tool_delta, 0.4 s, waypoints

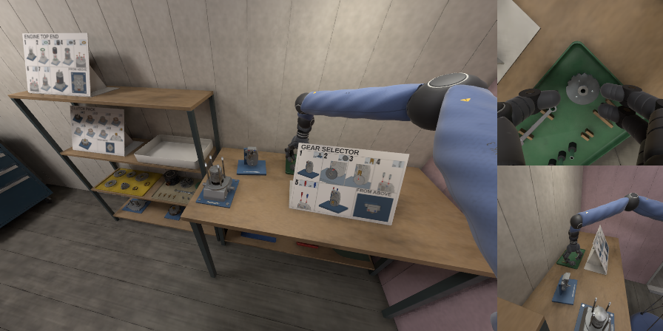R 274 588 768, -1 100 0, -48 -1 88, 52, tips 0 -38 161, 15 36 163, -15 36 163. Base. Camera 1452, 0 62 79, 100 0 0

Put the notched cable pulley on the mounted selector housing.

R499503529500501494501t500500500i500500500m500501500 B500500500
